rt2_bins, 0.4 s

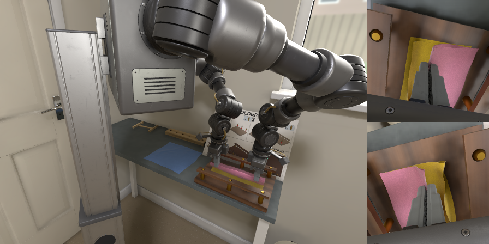R 477 -112 81, 10 6 -99, -82 -55 -12, 2. L 376 34 80, 10 7 -99, 82 56 12, 2. Base. Camera -77 -573 576, 39 85 -37, 91 -40 3

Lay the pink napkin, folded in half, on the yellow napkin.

0 118 121 118 130 126 128 255 118 121 117 129 126 128 253 128 128 128
